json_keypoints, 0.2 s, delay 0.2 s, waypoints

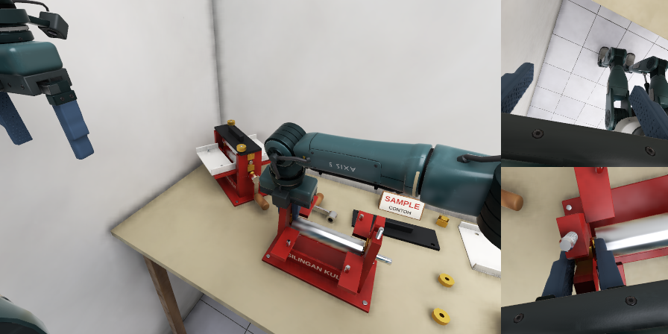R 537 84 128, 25 -5 -97, -18 -98 1, 24. L 299 387 377, 0 0 -100, 0 -100 0, 110. Base. Head 19 33. Camera 113 30 528, 79 28 -55, 33 -94 0
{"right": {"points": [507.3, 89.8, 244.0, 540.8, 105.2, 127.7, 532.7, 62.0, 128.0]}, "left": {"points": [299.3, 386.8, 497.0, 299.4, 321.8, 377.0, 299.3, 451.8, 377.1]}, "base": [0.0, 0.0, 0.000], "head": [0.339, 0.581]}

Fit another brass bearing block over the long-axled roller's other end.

{"right": {"points": [507.0, 90.0, 244.1, 541.1, 110.8, 127.7, 530.9, 56.8, 128.0]}}
